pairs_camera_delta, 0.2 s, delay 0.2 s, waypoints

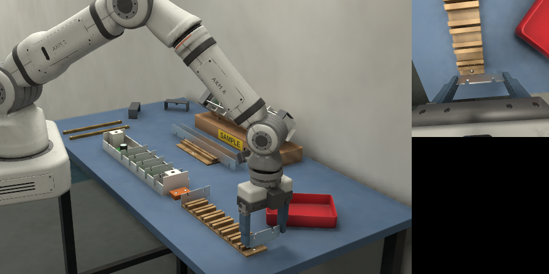R 123 203 1215, 1 93 36, 84 -20 50, 86. Base. Camera 670, 0 -93 -36

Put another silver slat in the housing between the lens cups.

position x=-30 y=-61 z=+19 grip=-10 | base forward=+1 left=+0 turn_left=+0.0
